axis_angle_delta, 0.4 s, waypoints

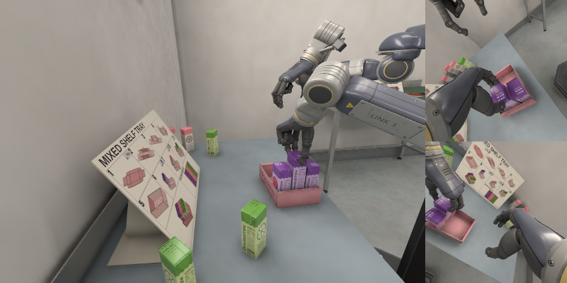R 502 -104 1143, 0 0 -100, 100 7 0, 62, tips 15 8 125, 23 85 125, 6 85 125, -10 40 66, -21 39 59. L 545 74 1031, -1 0 -100, -7 100 0, 43, tips 15 -18 124, 24 -75 125, 6 -75 125, -10 -43 56, -22 -42 51. Base. Camera 774 585 1293, 1 -93 -37, -100 2 -7

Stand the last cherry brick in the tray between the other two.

right position: 0.0 -0.1 0.0; thumb: 0.0 0.0 0.0; index: 0.0 0.0 0.0; middle: 0.0 0.0 0.0; ring: 0.0 0.0 0.0; little: 0.0 0.0 -0.1
left position: -0.1 0.2 -2.9; rotation: 0.91 -0.17 0.37 0.4; gripper: 2.8; thumb: 0.2 -1.2 -0.2; index: -0.1 0.6 -0.1; middle: 0.0 0.6 -0.2; ring: 0.0 0.0 0.0; little: 0.0 0.0 0.0
base: 0.0 0.0 0.0
